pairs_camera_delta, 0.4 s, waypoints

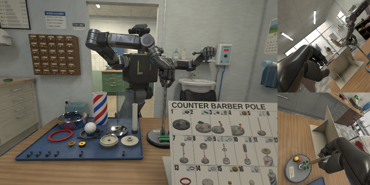R 132 -38 658, -2 98 21, 78 15 -61, 9, tips 15 33 124, 24 57 126, 6 57 126, -10 40 66, -21 39 59. L 463 -225 923, -24 84 -49, 33 55 77, 16, tips 15 -31 124, 21 -62 125, 4 -62 126, -12 -62 122, -28 -65 109. Base. Camera 397, 2 -98 -22

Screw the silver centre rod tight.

R: position x=+1 y=+1 z=+0 rotation rx=+0.0 ry=+12.9 rz=+2.7 grip=-9 thumb thumb_x=+0 thumb_y=+9 thumb_z=-3 index index_x=-1 index_y=-4 index_z=-1 middle middle_x=+0 middle_y=-4 middle_z=-2 ring ring_x=+0 ring_y=+0 ring_z=-2 little little_x=+0 little_y=+1 little_z=-1 | L: position x=+0 y=+0 z=+0 rotation rx=-0.1 ry=+0.0 rz=+0.0 index index_x=+0 index_y=-1 index_z=+0 middle middle_x=+0 middle_y=+0 middle_z=+0 ring ring_x=+0 ring_y=+0 ring_z=+0 little little_x=+0 little_y=+0 little_z=+0 | base forward=+0 left=+0 turn_left=+0.0
